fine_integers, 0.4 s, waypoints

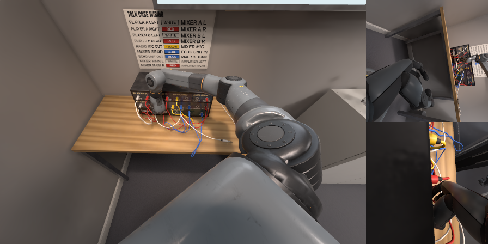R 633 -204 899, 58 24 -78, -79 -3 -61, 0, tips 14 39 107, 24 53 110, 6 45 63, -14 43 56. L 82 145 738, 21 -96 20, -87 -9 49, 12, tips 17 -26 108, 26 -66 109, 6 -44 75, -13 -40 67. Base. Head -35 52. Camera 107 -41 1445, 50 -36 -79, -58 -82 0
63340,-20438,89911,-18654,16672,-3896,0,1421,3938,10750,2442,5269,10961,560,4515,6324,-1355,4268,5607,8224,14525,73758,13300,-5886,10545,1215,1745,-2622,10759,2571,-6604,10871,560,-4370,7498,-1312,-4042,6667,0,0,0,-6164,9089

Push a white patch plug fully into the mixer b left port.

64482,-21248,89911,-18507,16681,-4032,0,1857,4941,10166,2333,3970,10240,560,4520,6397,-1353,4271,5599,8460,14381,73723,13330,-5876,10522,1305,1736,-2599,10716,2616,-6681,10874,560,-4368,7504,-1308,-4043,6658,-2,0,2,-6157,9089
